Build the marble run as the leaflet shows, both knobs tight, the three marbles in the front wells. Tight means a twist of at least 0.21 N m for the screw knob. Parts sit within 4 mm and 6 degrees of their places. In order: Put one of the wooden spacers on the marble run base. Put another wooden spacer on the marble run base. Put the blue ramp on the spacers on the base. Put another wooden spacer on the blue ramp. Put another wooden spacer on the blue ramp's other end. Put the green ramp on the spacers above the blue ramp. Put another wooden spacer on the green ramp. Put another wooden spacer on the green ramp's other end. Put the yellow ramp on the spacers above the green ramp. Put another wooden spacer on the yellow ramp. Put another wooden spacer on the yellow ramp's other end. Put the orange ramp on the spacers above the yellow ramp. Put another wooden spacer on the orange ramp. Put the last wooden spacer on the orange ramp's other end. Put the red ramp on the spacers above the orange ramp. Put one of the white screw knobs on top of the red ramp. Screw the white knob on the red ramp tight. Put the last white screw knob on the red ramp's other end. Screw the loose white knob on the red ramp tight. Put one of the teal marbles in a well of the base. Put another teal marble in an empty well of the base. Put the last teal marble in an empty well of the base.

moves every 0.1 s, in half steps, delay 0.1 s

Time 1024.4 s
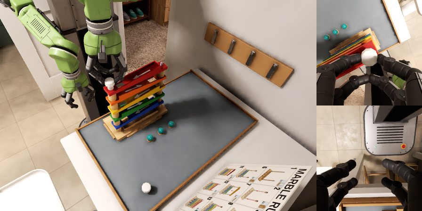C549 R428657390495600507579500561044t518470646i518530647m482530646r482470647e378569436 L470598363500600500401500487021t519518646i518481645m482495640r482505640e488552436

L510498501500550500500
L510498501500552500500
L510498501500554500500
L511498499499554502500
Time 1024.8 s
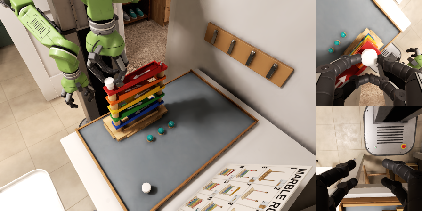C549 R428657390495600507579500561044t518470646i518530647m482530646r482470647e378569436 L471598363500600500403500523021t518518646i518481645m482495641r482505641e489554435

L509498498499554502500e501514496
Re498504501 L509498496498554499500e500518494
L509498496498554499500e499508496
L507498496500552500500
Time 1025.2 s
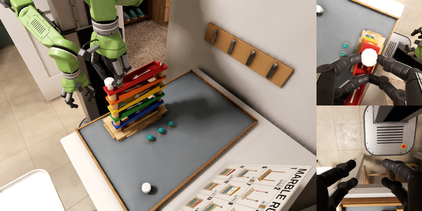C549 R428657390495600507579500561044t518470646i518530647m482530646r482470647e378570436 L473598362500600500420500560021t518518646i518481645m482495641r482505641e489557434

L507498496500552500500
L505498495500554500500e502498492
L506498493500554500500
Re500500500 L504498493500554500500e502494494
